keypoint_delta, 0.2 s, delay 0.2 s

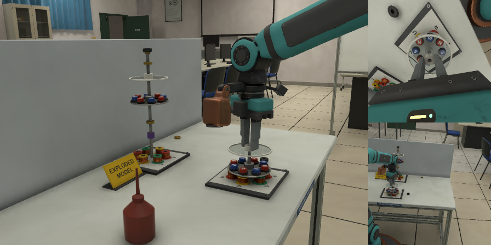R 164 259 834, 0 100 0, 51 0 -86, 24. Camera 358, 0 23 97, 100 2 0

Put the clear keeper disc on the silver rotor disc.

R500510501506500491496500508
